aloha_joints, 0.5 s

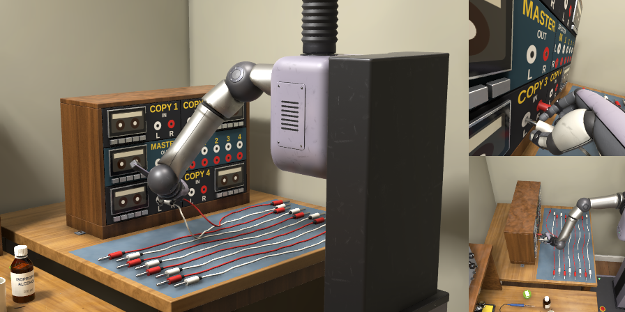R joints 95 -9 28 69 67 77 13, 613 -75 873, 71 -12 -70, 4 -98 21, 8, tips 12 25 104, 13 54 105, 5 37 57, -8 35 51. Torso joints 820. Base. Camera -802 1023 1334, 71 -68 -19, -69 -72 0
[1.657, -0.156, 0.481, 1.209, 1.167, 1.343, 0.226, 0.10, 0.012, 0.025, 0.104, 0.013, 0.054, 0.105, 0.005, 0.037, 0.057, -0.008, 0.035, 0.051, 0.820, 0.000, 0.000, 0.000]

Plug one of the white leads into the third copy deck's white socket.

[1.651, -0.169, 0.478, 1.235, 1.168, 1.388, 0.291, 0.11, 0.012, 0.024, 0.105, 0.013, 0.054, 0.105, 0.005, 0.037, 0.061, -0.008, 0.034, 0.055, 0.820, 0.000, 0.000, 0.000]
